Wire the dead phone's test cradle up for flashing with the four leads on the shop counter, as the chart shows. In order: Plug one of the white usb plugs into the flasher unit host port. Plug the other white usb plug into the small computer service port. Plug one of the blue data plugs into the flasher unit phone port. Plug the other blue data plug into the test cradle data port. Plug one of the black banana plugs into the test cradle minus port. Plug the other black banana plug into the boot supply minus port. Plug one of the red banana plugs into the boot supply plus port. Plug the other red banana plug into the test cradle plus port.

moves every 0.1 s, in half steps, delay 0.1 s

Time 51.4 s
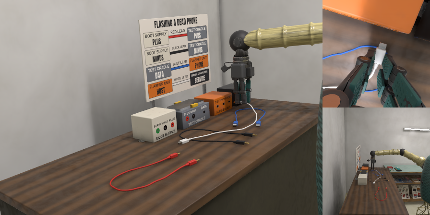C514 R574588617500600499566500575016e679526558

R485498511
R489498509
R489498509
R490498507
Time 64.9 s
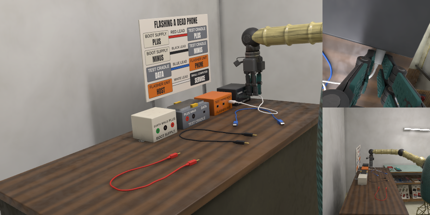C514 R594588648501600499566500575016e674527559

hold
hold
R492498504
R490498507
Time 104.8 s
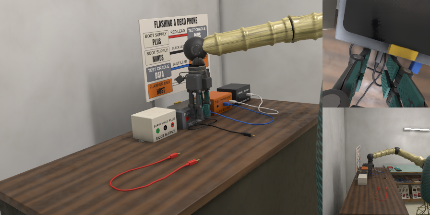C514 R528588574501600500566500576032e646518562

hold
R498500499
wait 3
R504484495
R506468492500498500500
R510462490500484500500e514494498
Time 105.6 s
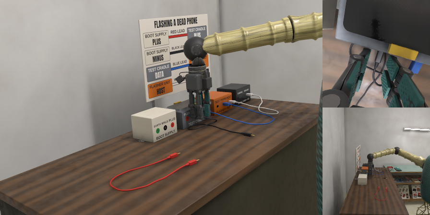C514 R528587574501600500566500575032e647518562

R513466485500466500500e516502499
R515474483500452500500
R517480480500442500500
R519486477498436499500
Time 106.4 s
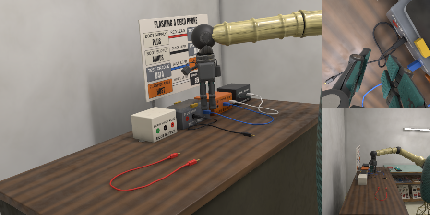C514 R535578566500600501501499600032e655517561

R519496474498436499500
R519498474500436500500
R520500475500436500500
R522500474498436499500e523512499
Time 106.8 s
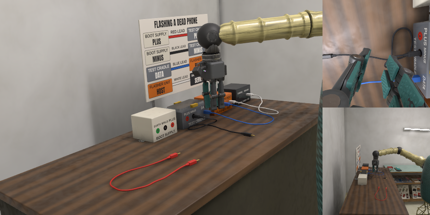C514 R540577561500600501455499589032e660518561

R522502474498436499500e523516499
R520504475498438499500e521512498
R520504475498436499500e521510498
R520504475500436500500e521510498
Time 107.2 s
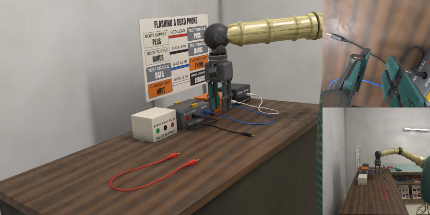C514 R545578556500600501419500559032e665521560

R522506474500438500500e524512498
R522506474497436500500
R519504474498436499500
R519504474500436500500
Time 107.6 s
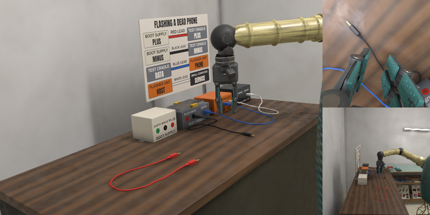C514 R550579551500600501401500515032e669523560

R519506474500436500500e520512497
R520506475498436499500e521514498
R519506477498438499500e521512498
R519506477500440500500e520510497
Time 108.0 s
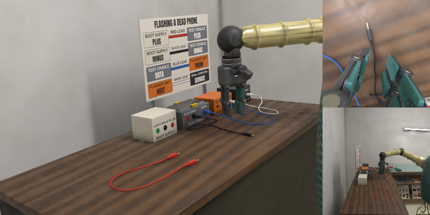C514 R554580546500600501405500468032e673525559

R518508476500442500500
R514504481498456499500
R508502489498472499500
R504500495500486500500
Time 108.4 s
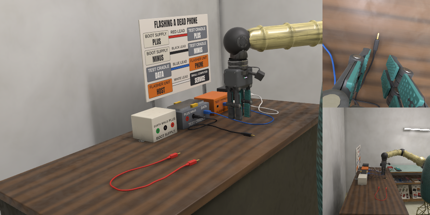C514 R558582541500600501426500433032e677526558

R500500497
hold
hold
hold
hold
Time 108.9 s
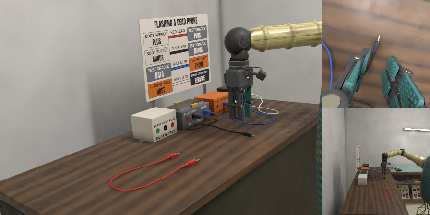C514 R558582540500600501430500429032e677526558

R500500500
hold
hold
R501500498
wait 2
R498498499500500500510
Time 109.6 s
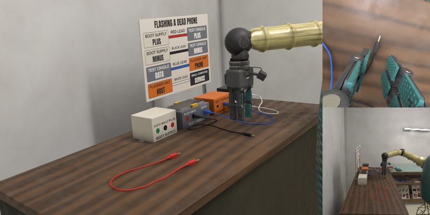C514 R558582541500600501430500429032e677526558

hold
hold
hold
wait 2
R500516500500500500484
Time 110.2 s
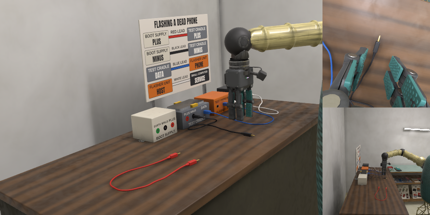C514 R558582541499600500430500429042e677526558

R502532501
R503546502e506522502
R503548502500502500500e503526502
R502542501e499518502
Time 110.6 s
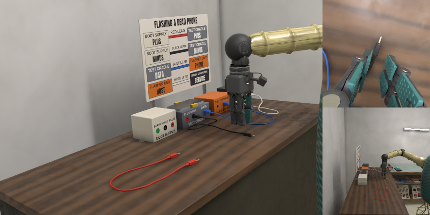C514 R559588541500600500430500429026e678529558

R500528500
R500518497
R500512497
hold
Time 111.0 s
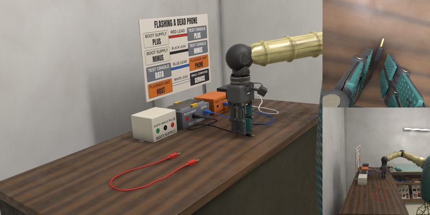C514 R559595541500600500429500429026e678531559

hold
hold
R498498499500500500474
hold
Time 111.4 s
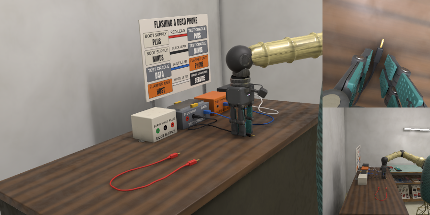C514 R559596541500600500429500429026e678531559

hold
hold
hold
hold
R496484499
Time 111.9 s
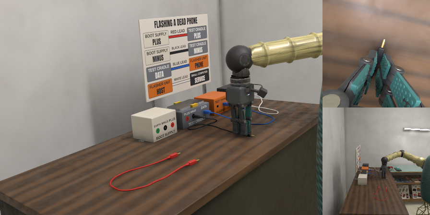C514 R559596541500600500429500429010e678531559

R491466499500504500500
R490460497500520500500
R490464497500540500500e487486501
R487468498500550500500e486488502
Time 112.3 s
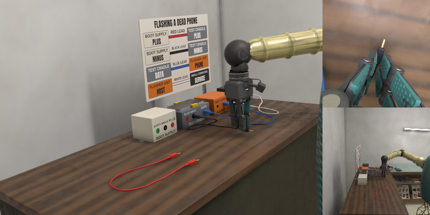C514 R557590541499600500425500434010e677529559

R484472498500552500500e483488503
R481476496500552500500e480486503
R479478495501552498500e478482504
R475480497501552498500e472484504
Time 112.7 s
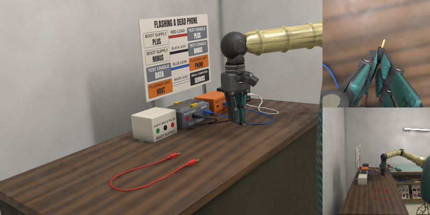C514 R554584541499600500406499466010e673526559

R471484496500552500500
R470490493500552500500
R472494494502552501500
R470496493502552501500e468488504
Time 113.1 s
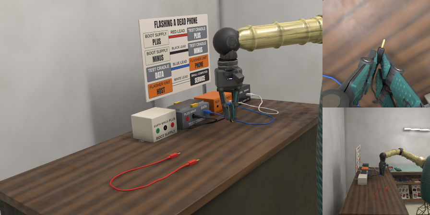C514 R549581540500600500400500505010e667522560

R469498495500552500500e466494505
R469500495500552500500e469494505
R469500495500552500500e466490502
R470498493502552501500e469490502
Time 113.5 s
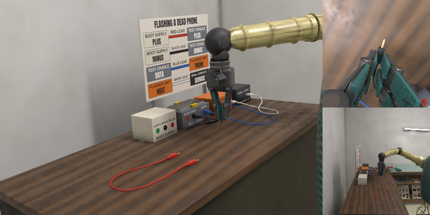C514 R542581539500600500410500543010e660520561

R469498492502554501500e469490502
R470500493500552500500e467490501
R469500495500552500500e467488501
R468500496500552500500e467490501
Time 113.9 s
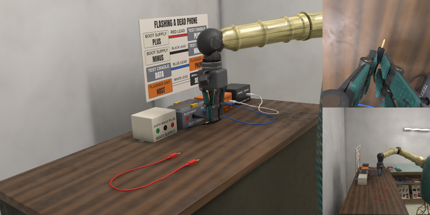C514 R536581537500600500433500574010e653518561

R469502495500552500500e467492501
R469504495502552501500e468490499
R469504495502552501500e468490499
R471504496500552500500e468492499
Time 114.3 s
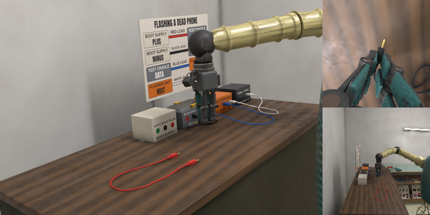C514 R529581537500600500466500594010e646516561

R471506496500554500500e471492499
R470506498500552500500e470492498
R471506499500552500500e470494498
R471508499502552501500e470494498
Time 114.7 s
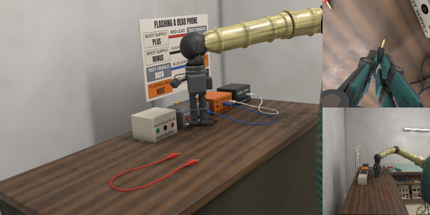C514 R523583536501600500505500600010e639514561

R473510500502552501500e472492497
R473512500500552500500e470496498
R472512502500552500500e470498498
R472516502502546501500e474500498
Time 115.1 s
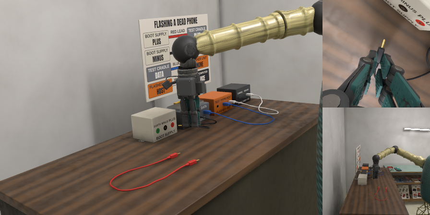C514 R517585536501600500543500590010e633513561

R473516503502536501500
R482512501500520500500
R490506500
R494502501
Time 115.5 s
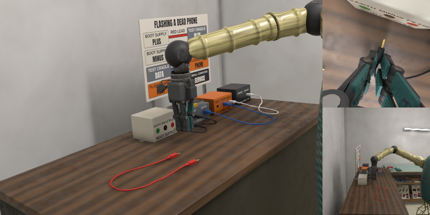C514 R511588537501600500565500576010e628513560

hold
hold
hold
hold
R487500508
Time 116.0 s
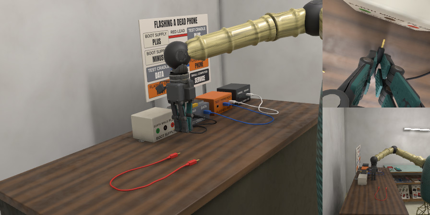C514 R511588537501600500565500576010e627513560

R477500515500502500500
R473500517
R477500515e483506500
R483500513e487508501
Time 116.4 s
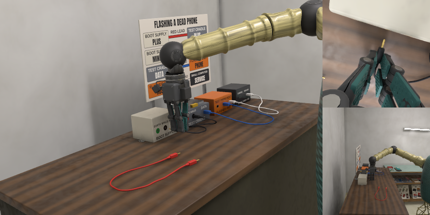C514 R507588540501600499566500575010e624513560

R486500512e490506500
R489500509
R489498509
R489500509
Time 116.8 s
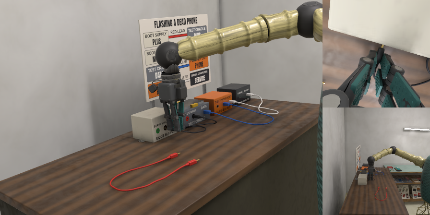C514 R504588542502600499566500575010e621514560

hold
hold
R495500504
R501500498
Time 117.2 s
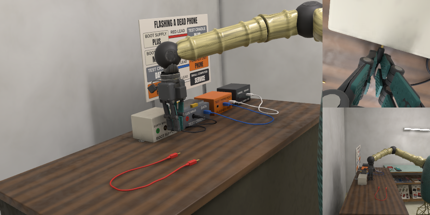C514 R504588542502600498566500575010e620514559

R504498495
R505496494
hold
hold
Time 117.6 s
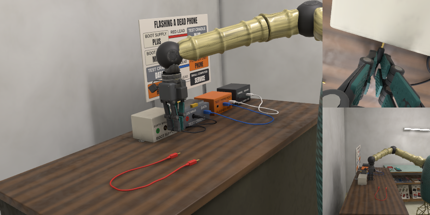C514 R505588541501600500566500575010e622513560

hold
R498500503
R494498505
R491498506
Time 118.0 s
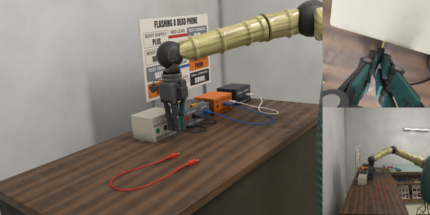C514 R505588541501600500566500575010e622513560

R491500506
R494500505
R494500505
R495500504502500501500
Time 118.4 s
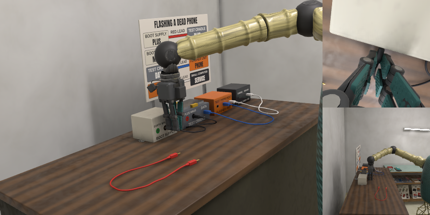C514 R504588542501600499566500575010e621513559

hold
hold
R496498502
R494498505
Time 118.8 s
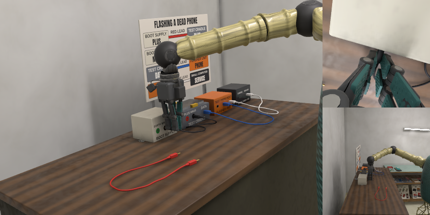C514 R503588543501600500566500575010e620513559

R490498507
R489500509e494508501
R487500511
R486500512
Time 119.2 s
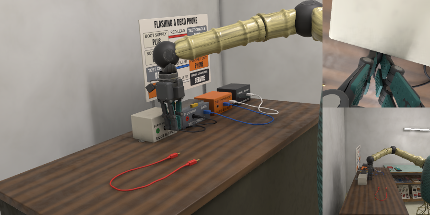C514 R502588543502600499566500575010e619513559

hold
hold
R494500505
R498500503
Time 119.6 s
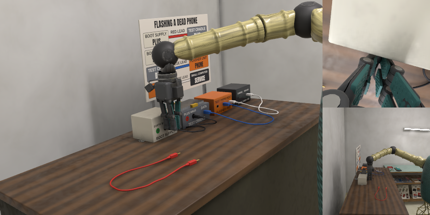C514 R502588544502600499566500575010e619514559

R499500502
R500500500
hold
hold
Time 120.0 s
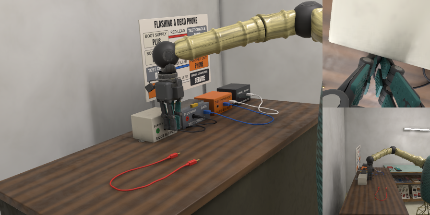C514 R502588544501600500566500575010e619514559

R498498499500500500522
hold
R498500499
hold
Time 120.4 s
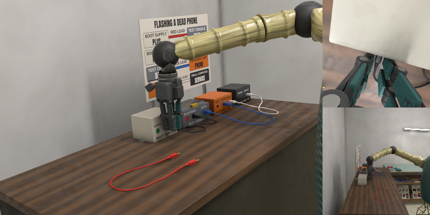C514 R502588544501600500566500575028e619513559

hold
hold
R502484497
R506470495500502500500
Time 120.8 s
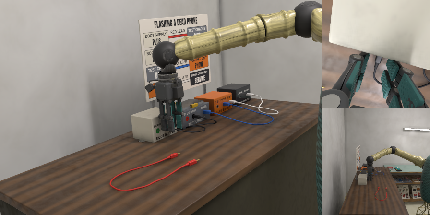C514 R502588544501600500566500575032e619513559

R507462488500510500500e510484497
R506464482500518500500e505484496
R505474476500528500500e504482495
R505480469500536500500e502480494
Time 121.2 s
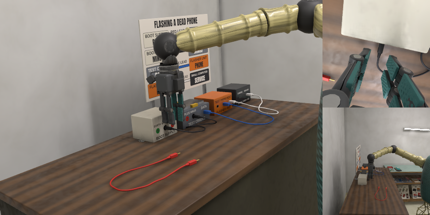C514 R503580541500600500573500569032e621510559

R504484461500544500500e498480493
R501488454500550500500e493478492
R499494447500556500500e487478491
R497496446500560500500e485476489
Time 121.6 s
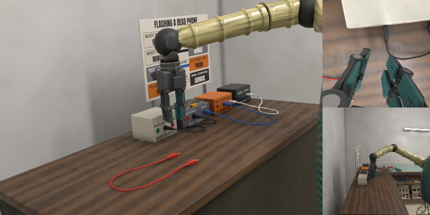C514 R504578532500600500592500540032e621506557

R496500445500560500500e481476489
R494502444498560499500e477478488
R490506443498560499500e473478486
R488508445500560500500e472478484
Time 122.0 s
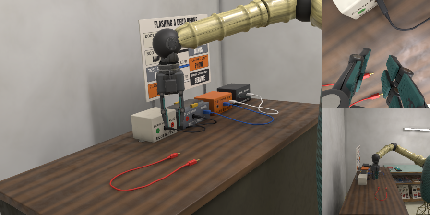C514 R503578520500600499600500496032e617500555

R488508445500560500500e472478484
R489508447500560500500e470476483
R489510447500560500500e469476482
R488510449500558500500e469478482
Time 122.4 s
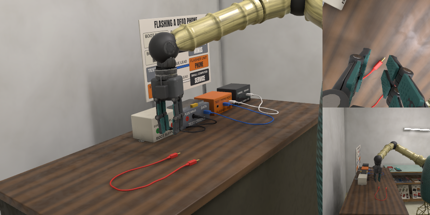C514 R501580509500600500588500453032e610495551

R487508456500550500500e472482484
R490506466500538500500
R495504476499524502500
R498502486499514502500
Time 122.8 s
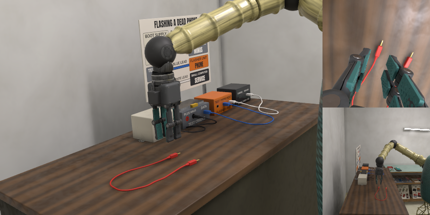C514 R498582500500600500568500427032e604491547

R499502494500508500500
hold
hold
hold
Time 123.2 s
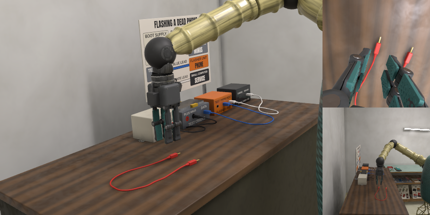C514 R498582499500600500564500423032e603490546

R500514500500498500494
R497530498e491518506
R495546496e485526507
R496550499e485524507
